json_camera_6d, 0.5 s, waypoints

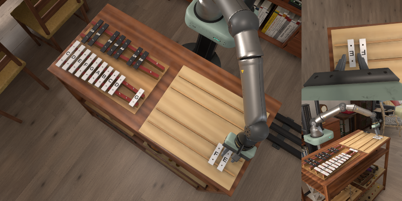R 323 231 996, -17 58 80, -83 -52 21, 35. Base. Camera 1942, -2 -33 -94
{"arm": {"position": [0.323, 0.231, 0.996], "rotation": [-0.531, 0.627, -0.569, -0.831, -0.517, 0.206], "gripper": 0.035}, "base": [0.000, 0.000, 0.000]}

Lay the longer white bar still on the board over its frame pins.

{"arm": {"position": [0.318, 0.249, 1.022], "rotation": [-0.529, 0.627, -0.572, -0.832, -0.514, 0.206], "gripper": 0.035}, "base": [0.000, 0.000, 0.000]}
